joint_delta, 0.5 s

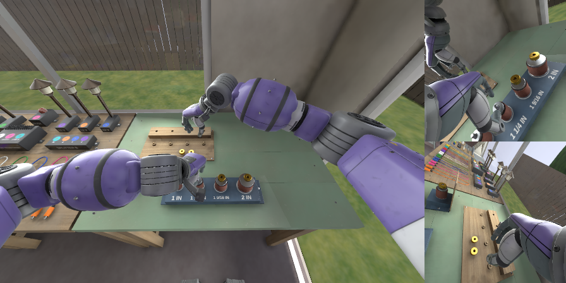R joints 94 20 -76 86 66 -59 9, 546 67 146, 1 0 -100, 57 82 0, 32, tips 15 24 124, 24 70 125, 7 71 126, -10 41 66. L joints 76 43 -81 136 26 -82 68, 378 47 91, 0 0 -100, -93 36 0, 21, tips 17 -22 107, 17 -71 108, 6 -44 65, -10 -41 58. Torso joints 462. Base. Head 0 48. Camera 151 0 527, 67 0 -74, 0 -100 0

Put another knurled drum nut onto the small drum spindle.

R487490476512416502629501t500500500i500500500m500500500r500500499 L554621552478644621367501t500500500i499498500m500500508r500501507 T501 B500500500
